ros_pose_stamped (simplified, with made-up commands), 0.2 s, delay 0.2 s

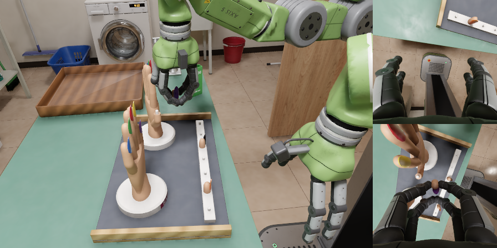R 531 -82 1057, 3 -13 -99, -97 -25 1, 10, tips 18 -12 145, 18 13 145, -18 4 146, -18 -5 146. L 339 167 987, 14 -10 -99, 14 -98 12, 126, tips 18 74 147, 18 -74 147, -18 -74 147, -18 74 147. Base. Camera 543 454 1366, -5 -81 -59, -100 8 -3
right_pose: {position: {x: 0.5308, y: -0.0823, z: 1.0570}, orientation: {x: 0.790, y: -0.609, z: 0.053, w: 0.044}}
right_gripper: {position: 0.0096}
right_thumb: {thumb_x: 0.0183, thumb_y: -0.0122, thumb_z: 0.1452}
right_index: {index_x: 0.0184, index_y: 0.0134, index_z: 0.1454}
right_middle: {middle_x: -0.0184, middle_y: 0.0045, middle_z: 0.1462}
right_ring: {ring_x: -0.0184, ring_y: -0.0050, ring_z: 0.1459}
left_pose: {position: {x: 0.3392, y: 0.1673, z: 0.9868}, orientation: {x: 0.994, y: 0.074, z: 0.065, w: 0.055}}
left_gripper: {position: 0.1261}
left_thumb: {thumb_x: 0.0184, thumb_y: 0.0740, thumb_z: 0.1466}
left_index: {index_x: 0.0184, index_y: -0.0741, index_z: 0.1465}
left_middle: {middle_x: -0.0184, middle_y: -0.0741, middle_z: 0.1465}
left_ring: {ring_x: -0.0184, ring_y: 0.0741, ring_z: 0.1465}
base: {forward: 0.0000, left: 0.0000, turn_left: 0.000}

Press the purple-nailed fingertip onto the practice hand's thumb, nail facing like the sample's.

right_pose: {position: {x: 0.5447, y: -0.0835, z: 1.0616}, orientation: {x: 0.869, y: -0.490, z: 0.060, w: 0.034}}
right_gripper: {position: 0.0000}
right_thumb: {thumb_x: 0.0183, thumb_y: 0.0092, thumb_z: 0.1334}
right_index: {index_x: 0.0184, index_y: -0.0185, index_z: 0.1275}
right_middle: {middle_x: -0.0184, middle_y: -0.0291, middle_z: 0.1229}
right_ring: {ring_x: -0.0184, ring_y: 0.0288, ring_z: 0.1241}
left_pose: {position: {x: 0.3392, y: 0.1674, z: 0.9868}, orientation: {x: 0.994, y: 0.074, z: 0.064, w: 0.055}}
base: {forward: -0.0001, left: -0.0001, turn_left: 0.000}
